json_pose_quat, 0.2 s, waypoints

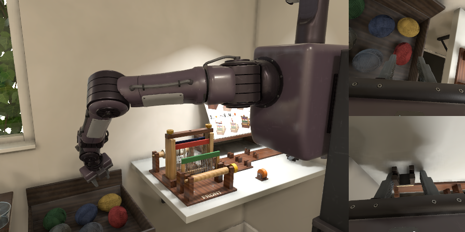R 461 -579 19, 64 7 -76, -12 99 0, 51. L 594 441 71, 53 -26 -81, 15 -91 39, 42. Base. Camera -376 645 537, 85 -48 -21, -49 -87 0
{"right": {"position": [0.461, -0.579, 0.019], "rotation": [0.343, -0.055, 0.938, 0.019], "gripper": 0.051}, "left": {"position": [0.594, 0.441, 0.071], "rotation": [0.174, 0.942, 0.125, 0.259], "gripper": 0.042}, "base": [0.000, 0.000, 0.000]}

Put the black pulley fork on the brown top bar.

{"right": {"position": [0.462, -0.579, 0.019], "gripper": 0.043}, "left": {"position": [0.595, 0.441, 0.071]}}
